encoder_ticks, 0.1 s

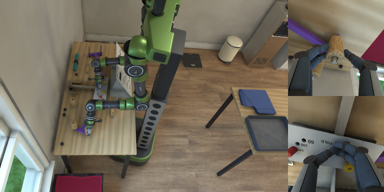R joints -13 -1 77 38 -89 68, 392 -79 856, 1 0 -100, 49 -87 0, 0, tips 0 -2 140, 12 3 142, -12 4 142. L joints 15 -19 102 -39 -83 -71, 332 355 905, 18 3 -98, -42 91 -5, 32, tips 0 24 145, 12 -24 146, -12 -24 146. Torso joints 831. Base. Camera -8 1052 2446, 0 -59 -81, -97 -20 15
1899,2037,2927,2479,1031,2826,0,0,-2,140,12,3,142,-12,4,142,2215,1831,3211,1609,1104,1241,32,0,24,145,12,-24,146,-12,-24,146,831,0,0,2048

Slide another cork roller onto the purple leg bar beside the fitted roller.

1897,2031,2940,2480,1023,2833,0,0,5,137,12,-2,141,-12,-2,141,2216,1830,3213,1610,1105,1240,17,0,-5,133,12,3,135,-12,4,133,831,0,0,2048
